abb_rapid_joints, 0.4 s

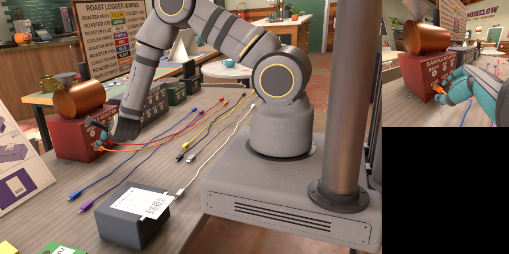R joints 1 48 13 110 52 -56 26, 597 -3 86, 74 10 -67, 29 -94 18, 15, tips 12 20 105, 13 58 106, 5 37 62. Torso joints 583. Base. Camera -48 617 448, 43 -82 -37, -90 -44 -8
MoveAbsJ [0.6,48.4,13.1,109.6,52.3,-56.1,26.2], vmax, fine, tool0;
g_MoveTo 14.5;
Set_thumb [12.2,20.3,104.8];
Set_index [12.8,58.2,105.6];
Set_middle [5.0,36.8,62.0];
Set_torso [582.5];
Set_base [0.0,0.0,0.0];

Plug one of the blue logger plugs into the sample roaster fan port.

MoveAbsJ [0.4,49.4,9.2,117.4,24.7,-61.7,37.4], vmax, fine, tool0;
g_MoveTo 14.7;
Set_thumb [12.1,20.5,104.7];
Set_index [12.7,57.9,105.6];
Set_middle [4.7,36.9,62.6];
Set_base [0.1,0.1,0.0];
